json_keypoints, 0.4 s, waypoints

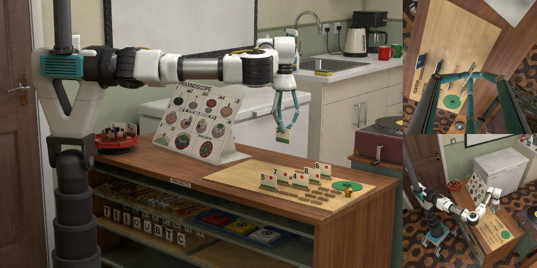R 409 -638 989, 1 -1 -100, 85 -53 1, 0, tips 0 -7 199, 4 4 199, -4 4 199. Base. Camera -1827 -902 1543, 94 24 -25, 24 -97 0
{"arm": {"points": [408.8, -636.7, 1109.2, 401.0, -632.3, 989.1, 418.0, -642.9, 989.3], "thumb": [0.0, -7.4, 199.1], "index": [4.3, 3.7, 199.0], "middle": [-4.4, 3.6, 198.9]}, "base": [0.0, 0.0, 0.000]}

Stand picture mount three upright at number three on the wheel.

{"arm": {"points": [427.1, -473.9, 1113.8, 417.8, -464.7, 993.8, 436.7, -483.1, 993.8], "thumb": [0.0, 5.2, 194.7], "index": [-10.0, -5.8, 192.4], "middle": [9.9, -6.1, 192.3]}, "base": [0.0, -0.2, 0.000]}
